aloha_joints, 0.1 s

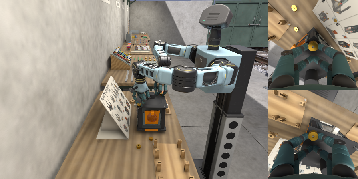R joints 97 23 -96 119 -91 83 165, 354 -7 196, 8 3 -100, -36 93 0, 18, tips 18 -17 130, 19 17 131, -19 4 127, -19 -7 127. L joints 96 37 -97 97 99 -85 -164, 473 121 197, -6 -6 -100, 73 -68 0, 19, tips 18 17 130, 19 -17 131, -19 -5 127, -19 6 126. Torso joints 733. Base. Camera 492 1059 676, 2 -92 -39, -100 -2 0
[1.669, 0.654, -1.685, 1.696, 1.725, -1.485, -2.859, 0.17, 0.018, 0.017, 0.130, 0.019, -0.017, 0.131, -0.019, -0.005, 0.127, -0.019, 0.006, 0.126, 1.691, 0.405, -1.670, 2.075, -1.583, 1.452, 2.876, 0.16, 0.018, -0.017, 0.130, 0.019, 0.017, 0.131, -0.019, 0.004, 0.127, -0.019, -0.007, 0.127, 0.733, 0.000, 0.000, 0.000]

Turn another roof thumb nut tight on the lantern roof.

[1.669, 0.653, -1.685, 1.696, 1.726, -1.483, -2.832, 0.05, 0.018, 0.018, 0.130, 0.019, -0.016, 0.131, -0.019, -0.006, 0.127, -0.019, 0.005, 0.126, 1.691, 0.404, -1.669, 2.074, -1.581, 1.452, 2.858, 0.04, 0.018, -0.016, 0.130, 0.019, 0.018, 0.131, -0.019, 0.003, 0.127, -0.019, -0.008, 0.127, 0.734, 0.000, 0.000, 0.000]
